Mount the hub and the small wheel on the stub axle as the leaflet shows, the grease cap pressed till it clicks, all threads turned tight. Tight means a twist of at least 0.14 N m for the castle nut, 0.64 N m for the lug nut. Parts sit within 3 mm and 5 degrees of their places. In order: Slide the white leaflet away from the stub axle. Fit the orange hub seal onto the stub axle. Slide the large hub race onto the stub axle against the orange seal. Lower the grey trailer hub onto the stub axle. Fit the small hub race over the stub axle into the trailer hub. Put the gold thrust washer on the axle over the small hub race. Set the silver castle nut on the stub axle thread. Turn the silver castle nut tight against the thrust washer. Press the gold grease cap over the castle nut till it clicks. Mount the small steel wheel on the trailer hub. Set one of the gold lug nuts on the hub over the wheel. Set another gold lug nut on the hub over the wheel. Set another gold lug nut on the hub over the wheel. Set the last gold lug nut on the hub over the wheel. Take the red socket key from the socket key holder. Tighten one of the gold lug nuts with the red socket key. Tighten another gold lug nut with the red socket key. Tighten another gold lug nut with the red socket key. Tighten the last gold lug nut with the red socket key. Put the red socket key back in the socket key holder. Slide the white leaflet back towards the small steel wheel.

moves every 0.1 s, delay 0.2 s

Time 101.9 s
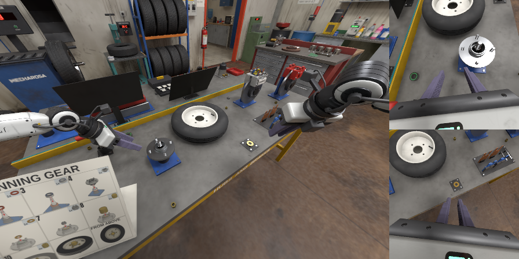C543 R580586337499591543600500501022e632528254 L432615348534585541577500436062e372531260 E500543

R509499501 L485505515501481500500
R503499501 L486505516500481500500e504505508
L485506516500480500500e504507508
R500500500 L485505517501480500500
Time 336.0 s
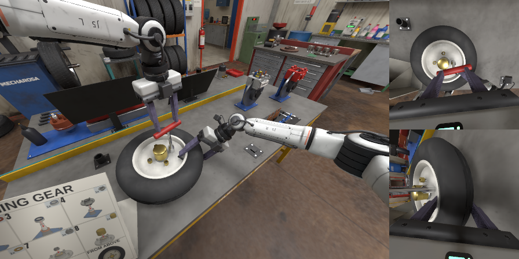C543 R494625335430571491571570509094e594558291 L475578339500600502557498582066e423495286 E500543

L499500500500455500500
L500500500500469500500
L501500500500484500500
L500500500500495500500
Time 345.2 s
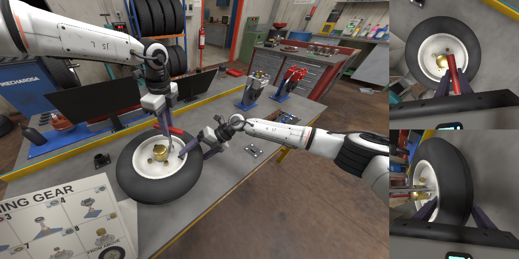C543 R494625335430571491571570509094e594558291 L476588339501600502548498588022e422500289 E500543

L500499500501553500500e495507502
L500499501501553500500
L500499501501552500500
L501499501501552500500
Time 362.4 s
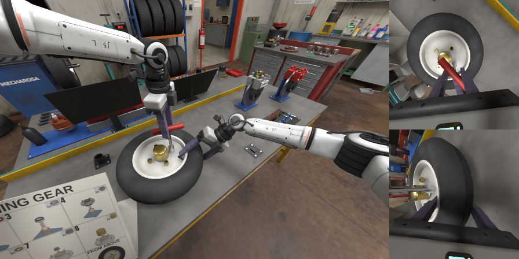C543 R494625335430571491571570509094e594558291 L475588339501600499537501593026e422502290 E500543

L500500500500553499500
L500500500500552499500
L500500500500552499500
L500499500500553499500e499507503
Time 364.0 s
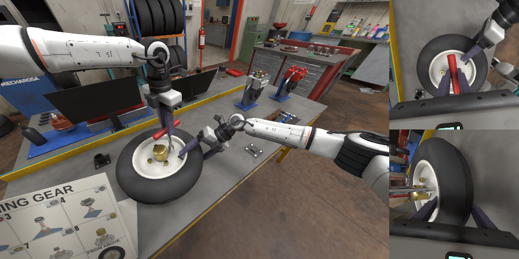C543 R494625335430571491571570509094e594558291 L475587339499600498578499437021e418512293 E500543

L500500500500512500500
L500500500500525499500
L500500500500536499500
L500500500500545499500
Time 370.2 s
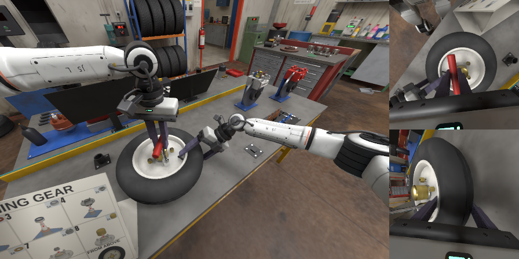C543 R494625335430571491571570509094e594558291 L472587321498600498401498515021e406519290 E500543

L501499499499540499500
L501499499499534499500
L500500499498525499540
L500500499498514499540
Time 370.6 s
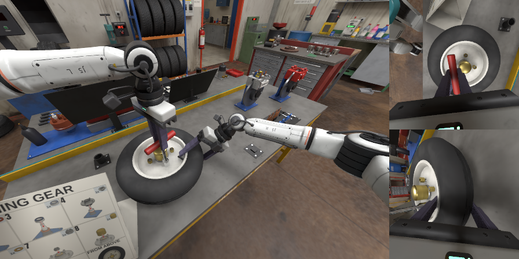C543 R494625335430571491571570509094e594558291 L472587321497600499427499568021e406521290 E500543

L500500499499506499540
L501500498499502500540
L500500499499500500528
L500500500
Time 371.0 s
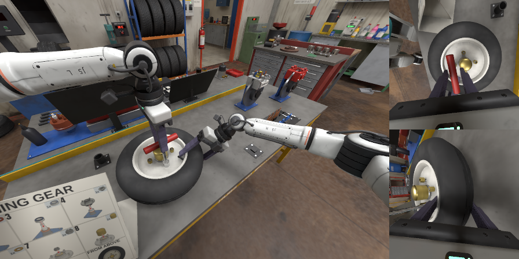C543 R494625335430571491571570509094e594558291 L472587321498600498442500581060e406522291 E500543

hold
hold
hold
hold
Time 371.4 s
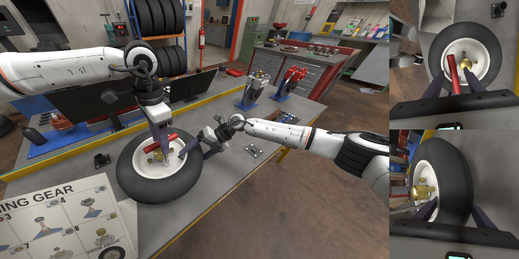C543 R494625335430571491571570509094e594558291 L472587321498600498441501581066e406522291 E500543

hold
L500484500500487500500
L500471501500471500500
L500478501500457500500e501484496
L500493500500448500500e500487496
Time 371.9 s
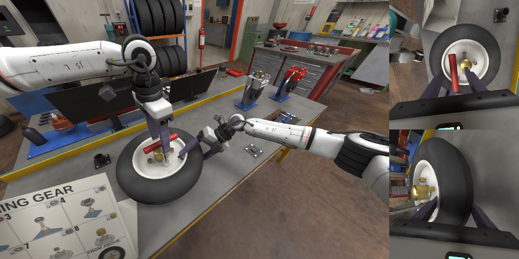C543 R494625335430571491571570509094e594558291 L472582321498600498430501572066e406521290 E500543

L500499500500444500500e498491496
L501500500500443500500
L501500500500443500500
L500500500500443500500e498491495
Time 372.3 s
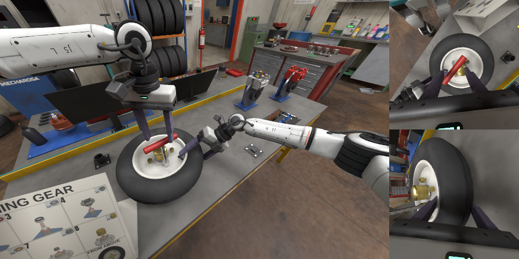C543 R494625335430571491571570509094e594558291 L473578321501600497400501490066e405514288 E500543

L500501500500443500500
L500500500500443500500
L500500501500443499500e498490495
L500500501500443499500
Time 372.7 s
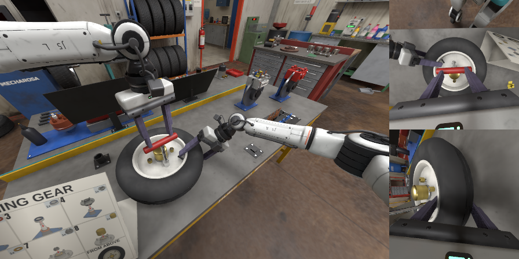C543 R494624335430571491571570509094e594558291 L473578321502600499443500417066e405511287 E500543

L500499500500443500500
L501500500500443500500e503488496
L500500501500443500500
L500500500500443500500
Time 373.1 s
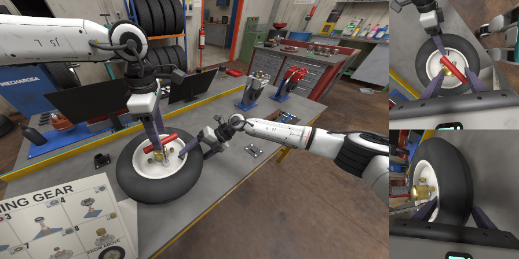C543 R494625335430571491571570509094e594558291 L473578321503600501516501401066e405507285 E500543

L500500500500443500500e506486495
L499500501500443500500
L499500500500443500500
L499500500500443500500e508486495
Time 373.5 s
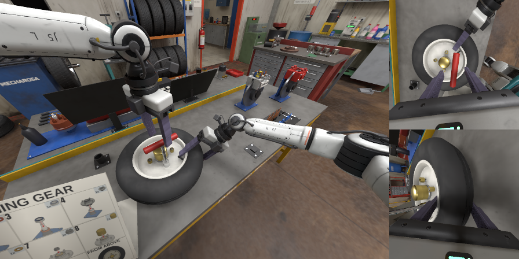C543 R494625335430571491571570509094e594558291 L473578322501600503586501449066e407502283 E500543

L500500500500443500500
L500499500500443500500
L500499500500443500500
L500500499500443500500e513484494
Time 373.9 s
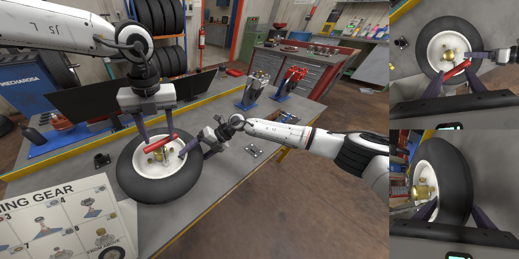C543 R494625335430571491571570509094e594558291 L472578322498600502590501543066e411494281 E500543

L500500499500443500500
L500500500500446500500
L499500500500456500500
L500500500500469500500
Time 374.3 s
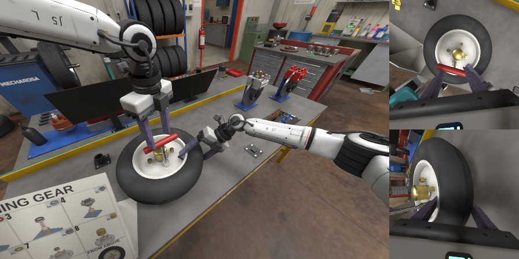C543 R494625335430571491571570509094e594558291 L472579321497600500526501596066e417488278 E500543

L500500500500484500500
L500500500500495500500
hold
hold
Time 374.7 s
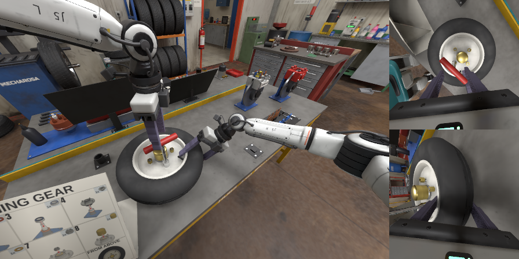C543 R494625335430571491571570509094e594558291 L472579321498600499496501600066e418486277 E500543

L501508500500500499500
L501517499501500498500
L500522499
L500521500500502499460
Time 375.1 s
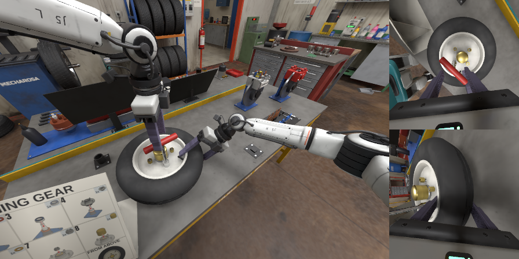C543 R494625335430571491571570509094e594558291 L472582321499600500497500600066e418488278 E500543

L501512501500512500460
L500503500499524500460
L500499499499537500500e486517507
L500499499499546500500
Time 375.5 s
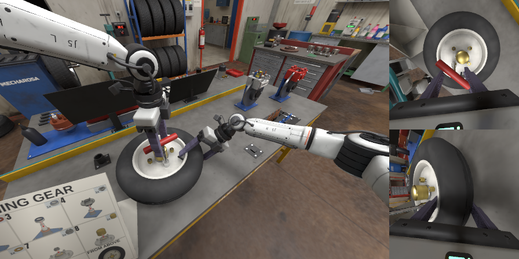C543 R494625335430571491571570509094e594558291 L473588321499600500510500600066e418490280 E500543

L500499500499549500460
L500499500499550499471
L500499500499551499500
L499498500499551500500
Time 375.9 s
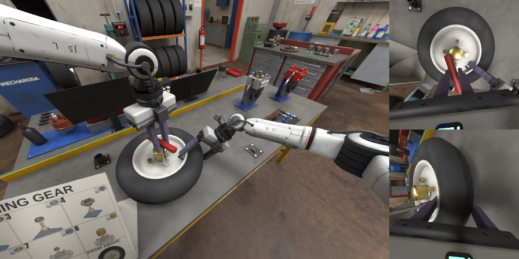C543 R494625335430571491571570509094e594558291 L473587321499600499571502570026e413497283 E500543

L500498500499551500500
L500499500499551500500
L500499500498551500500e498507503
L499499499498548500500
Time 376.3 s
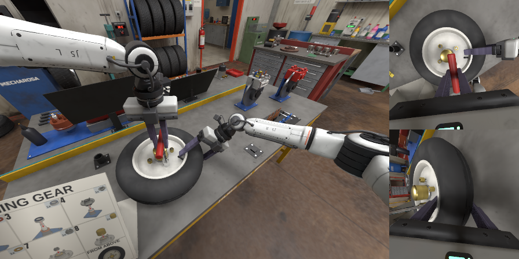C543 R494625335430571491571570509094e594558291 L472587321498600498599502490021e410504286 E500543

L500499499499536500500
L499499499499524500500
L500499499498518500500
L500500499498516500500
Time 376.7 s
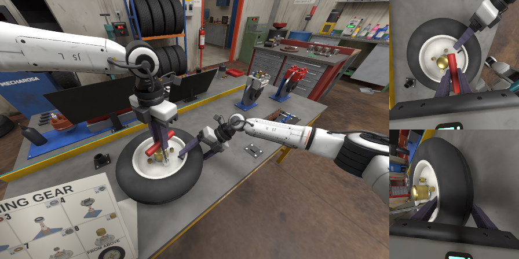C543 R494625335430571491571570509094e594558291 L472587321497600499579501438021e409507287 E500543

L500500499499516501500
L499499499499517500500
L499499499499517500500
L499500499499516501500
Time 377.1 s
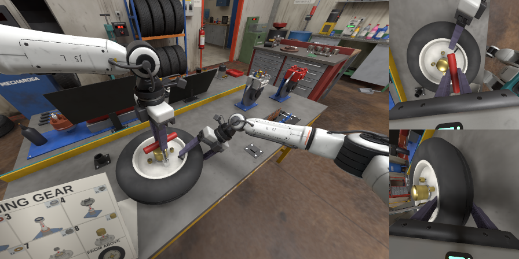C543 R494625335430571491571570509094e594558291 L472587321497600499563501422021e409508288 E500543

L500500499499516501500
L499500499498517501500
L499500499498517500500e501499500
L499500500499516500500
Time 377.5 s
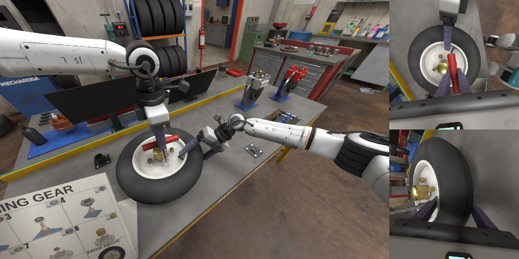C543 R494625335430571491571570509094e594558291 L472587321497600499541501409021e408509288 E500543

L500499500499516501500
L500499500499517501500
L500499499499517500500
L499499499499517500500
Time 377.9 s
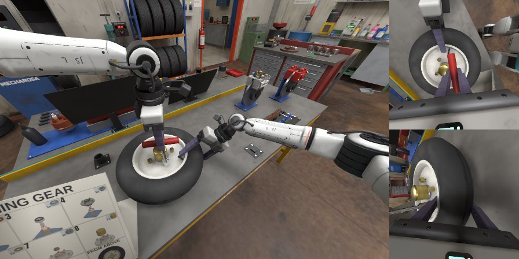C543 R494625335430571491571570509094e594558291 L472587321496600499516499401021e408510288 E500543

L500499499499517500500
L500499500499519501500
L500499500499530501500
L499499500498543500500
